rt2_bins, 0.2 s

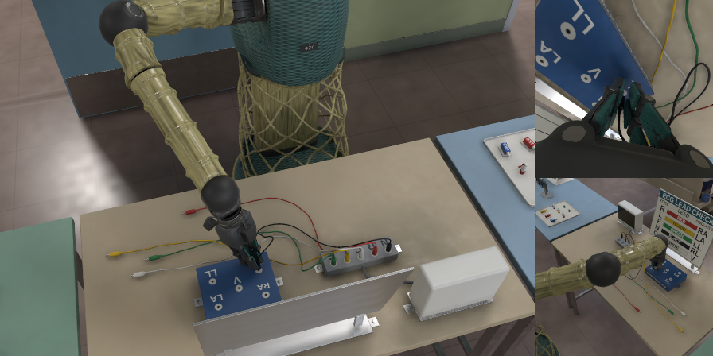R 888 -335 82, 21 22 -95, -68 73 2, 11. Camera 1608 -418 1275, -63 12 -77, 21 98 -3

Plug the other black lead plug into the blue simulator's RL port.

0 128 128 125 128 128 128 255
